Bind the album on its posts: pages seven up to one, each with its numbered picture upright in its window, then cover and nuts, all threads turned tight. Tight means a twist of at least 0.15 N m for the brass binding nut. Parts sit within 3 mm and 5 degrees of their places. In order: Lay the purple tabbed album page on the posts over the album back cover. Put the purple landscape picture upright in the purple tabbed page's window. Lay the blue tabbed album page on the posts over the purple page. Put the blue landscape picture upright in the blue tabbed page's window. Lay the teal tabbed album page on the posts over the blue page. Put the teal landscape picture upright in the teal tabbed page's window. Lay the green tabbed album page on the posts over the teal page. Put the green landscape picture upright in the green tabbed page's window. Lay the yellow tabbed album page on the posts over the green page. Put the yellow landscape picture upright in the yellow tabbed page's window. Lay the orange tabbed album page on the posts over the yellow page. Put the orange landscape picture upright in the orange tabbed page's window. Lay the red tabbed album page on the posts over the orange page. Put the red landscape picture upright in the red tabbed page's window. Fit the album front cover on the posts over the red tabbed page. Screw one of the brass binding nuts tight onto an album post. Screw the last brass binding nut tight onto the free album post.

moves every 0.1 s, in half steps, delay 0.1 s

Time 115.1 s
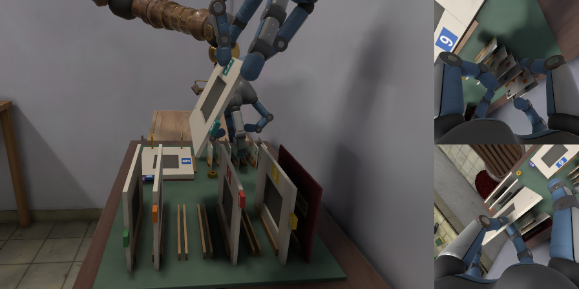C520 R501507368458591494590542511000t500490678i616500677m500509679r384500677e457434297 L511567445519598502487500599087t500553679i534500632m500446678r465500632e422479514

Lm500502501
Lm500502501
Lm499502501
Lt500499500m499502501
hold
Lt500498500m500502501
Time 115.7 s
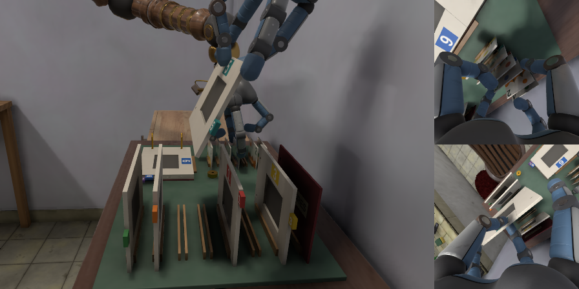C520 R501507368458591494590542511000t500490678i616500677m500509679r384500677e457434297 L511567445519598502487500599086t500552679i534500632m499447680r465500632e422479514

Lm500503501
L498496500t500497499m501503500
L498488500
L498472500
L498448500e510470501
L490432499500502502500e510462505
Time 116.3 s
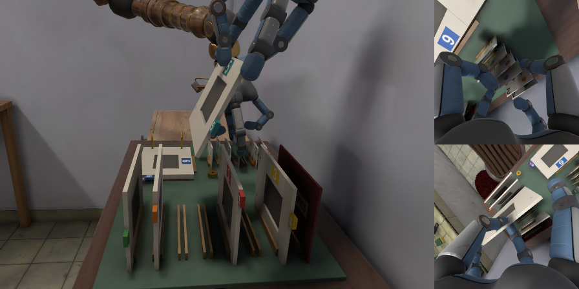C520 R501508368458591494590542511000t500490678i616500677m500509679r384500677e457434297 L511563445519598502487500599085t500552679i534500632m500447680r465500632e423476515

L476428498499502506500e507464507
L456440495499500512500
L432462493498500518500
L413488489498500524500
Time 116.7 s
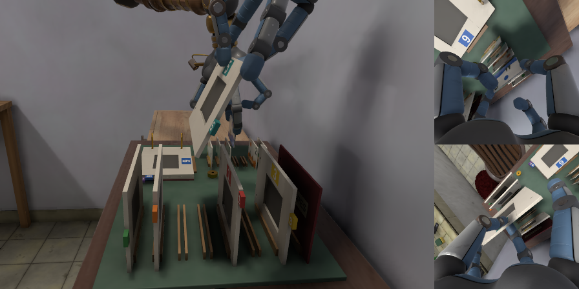C520 R501507368458591495590542511000t500490678i616500677m500509679r384500677e457434297 L504549444514599501488500599085t500552679i534500632m500447680r465500632e422470519

L403506482497500528500e496514500
L400518476497500532500e501518492
L402528472497498534500e504528484
L411534471497498532500e504534480
